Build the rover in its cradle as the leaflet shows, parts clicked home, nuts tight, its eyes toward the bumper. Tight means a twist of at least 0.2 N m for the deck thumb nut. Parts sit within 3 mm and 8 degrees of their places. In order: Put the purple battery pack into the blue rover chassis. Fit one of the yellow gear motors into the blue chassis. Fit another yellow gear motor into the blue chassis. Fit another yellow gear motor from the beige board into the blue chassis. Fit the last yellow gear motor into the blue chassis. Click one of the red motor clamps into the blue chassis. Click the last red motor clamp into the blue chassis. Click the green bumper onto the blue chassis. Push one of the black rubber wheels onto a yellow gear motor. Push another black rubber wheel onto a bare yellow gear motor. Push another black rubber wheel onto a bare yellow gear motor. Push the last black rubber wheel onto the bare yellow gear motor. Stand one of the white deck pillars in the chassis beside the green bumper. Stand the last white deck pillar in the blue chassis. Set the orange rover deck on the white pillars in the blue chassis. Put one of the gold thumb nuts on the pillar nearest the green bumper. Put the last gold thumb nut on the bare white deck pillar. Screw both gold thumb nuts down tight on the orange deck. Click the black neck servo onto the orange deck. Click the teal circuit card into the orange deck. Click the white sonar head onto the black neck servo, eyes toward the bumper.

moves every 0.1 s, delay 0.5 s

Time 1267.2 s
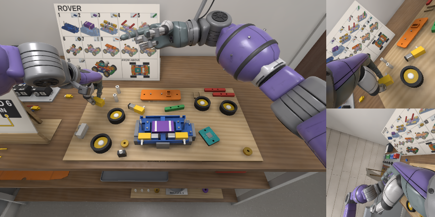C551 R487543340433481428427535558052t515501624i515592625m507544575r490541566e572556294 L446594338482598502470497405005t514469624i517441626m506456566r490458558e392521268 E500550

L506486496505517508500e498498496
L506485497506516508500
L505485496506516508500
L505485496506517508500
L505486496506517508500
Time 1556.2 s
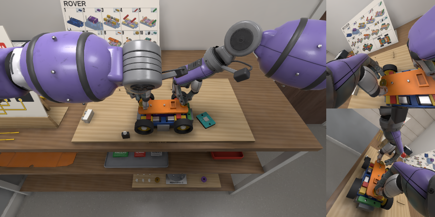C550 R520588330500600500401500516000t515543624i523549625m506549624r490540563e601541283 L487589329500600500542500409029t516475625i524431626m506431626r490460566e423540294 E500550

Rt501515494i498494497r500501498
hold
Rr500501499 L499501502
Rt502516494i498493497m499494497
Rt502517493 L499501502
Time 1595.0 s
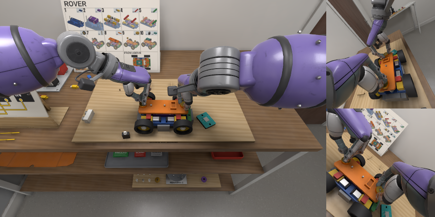C550 R520591329500600500486500599015t511531624i523560625m507562625r490542556e598535287 L487589330511599501407510465000t515454618i525454624m506464618r490458561e401537279 E500550

R502500501500506499500
R503500501500504499500
R503500501500504500500t515534485
R500500501500500500500
hold
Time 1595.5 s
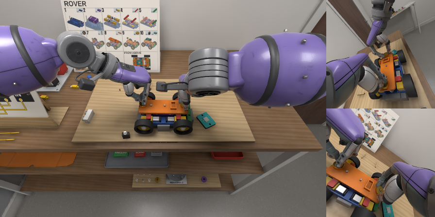C550 R520591329500600500505500600014t509532623i524559625m507563626r490543555e593535290 L487589330511599501407510465000t515454618i525454624m506464618r490458561e401537279 E500550

R501500501t516534484m501482491
hold
hold
R501500501500505500500t517535484i497483493
R502500502499508500500
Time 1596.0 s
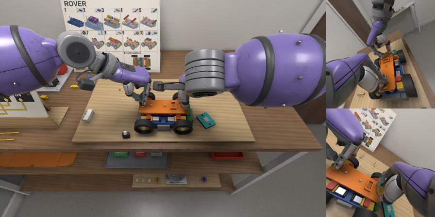C550 R519591329500600500507500600014t509532623i523559625m504563626r490543555e592535291 L487589330511599501407510465000t515454618i525454624m506464618r490458561e401537279 E500550

R501500502499510500500
R501500501500510500500
R501500501500507500500
hold
hold
R500500501t513527489i497486494m501487494 L499507497
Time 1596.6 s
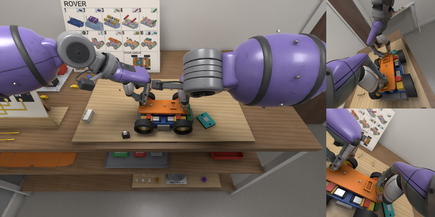C550 R520591329500600500514500599014t511531624i524559625m504562625r490543555e591536291 L487589330511599501407510465000t515454618i525454624m506464618r490458561e401537279 E500550

Rt505510498i499495499m501496499 L499501497
R499499500t500499500i500501500m500501500 L500500497
Rt500499500i500502500 L501500498m494485509
R500500500t501499500i499502500m499502500 Li500498500m496492504
Rt501498500i499502500m500502500 Li499500500
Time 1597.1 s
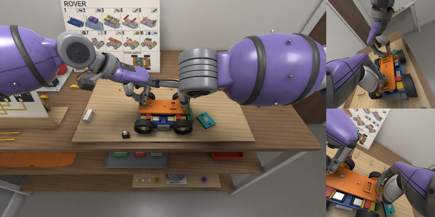C550 R520591329500600500520500598014t511531624i524559625m503562625r490543555e589536292 L487589330510599501407510465000t516454618i526453625m506464618r490458561e401537279 E500550

Rt502495500i500507500m500505500r500499502 Li498500500m497496502
Rt503494500i499509500m502506500r500499505 Li499500500
Rt503496500i500507500m502503500r500499505 Li499500500
Rt502499500i499502500m502501500r500499505
Rt501501500r500499505 L500502499499500501500t498501501i499500500
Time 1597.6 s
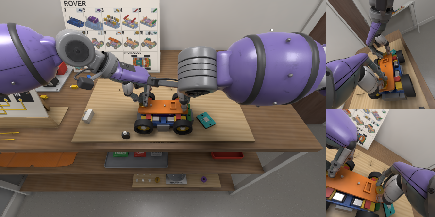C550 R520591329500600500520500598020t511528624i525562626m503564626r490543555e589536292 L487588329509600500407509465000t512459619i527450626m502453625r490458561e401537279 E500550

Rt501501500i500499500m501500500r500499504 L500503498m498497502
R499500500r500499504 L500503497499500501500
Rr500499502 Lt498498499i499501499m498499501r500500498
L500503498t498500500i499500500m498498501
Lt499488495i498505497m497504497r500500499
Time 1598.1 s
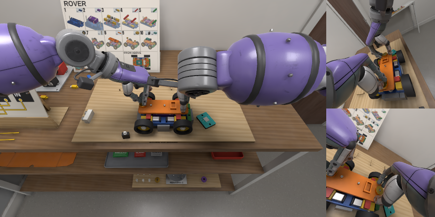C550 R520591329500600500520500598031t514523624i524570626m505569626r490542562e589536292 L487588329509600500407508465000t512459619i524451625m502453625r490458561e401537279 E500550

R501499500 L500502498t499496499i500500499m498501500r500499497
R501497500 L500500498t499502501i501498500m498499501r500499498
R501492500500497500500 L500494498499503501500r500500499
R503486500500494500500 L499487497499507501500t499502501i500499501r500501502
R506484500500489500500 L497485496500512500500t499495498i499503499m499504498r500501503
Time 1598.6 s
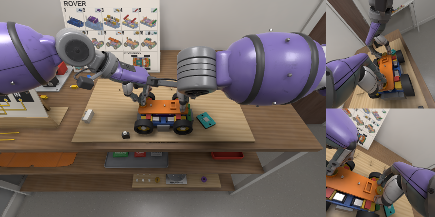C550 R519591329500600500520500598030t515524624i524569626m506569626r490540566e589536292 L487588329508600500407507465000t511458619i523453624m502452625r490458559e401536279 E500550

R509489500500484500500e521491487 L496489495501516500500t501483492i497509496m500508495
R510492500500481500500e524492484 L495494494500519501500t500487495i498505498m499507496
R510493500500480500500e524493483 L495495493500520501500t499501500i501493501m499497499r500501503
R510495499500481501500e521496483 L495498493500519500500t499516503i502483503m498488502r500501505
R510496499500481501500 L495500493500519500500t499520503i502484502m499486501r500501505
